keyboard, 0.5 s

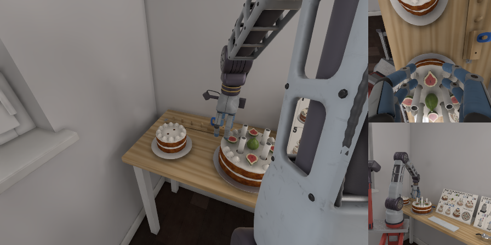R 150 360 479, 0 100 0, 40 0 92, 52, tips 18 -34 147, 18 34 146, -18 34 147, -18 -34 147. Base. Head -26 34. Camera 507, 0 57 82, 100 0 0

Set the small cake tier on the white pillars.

> a118 f2 w36 e9 z40 thumb 0 -17 0 index 0 17 0 middle 0 18 0 ring 0 -17 0
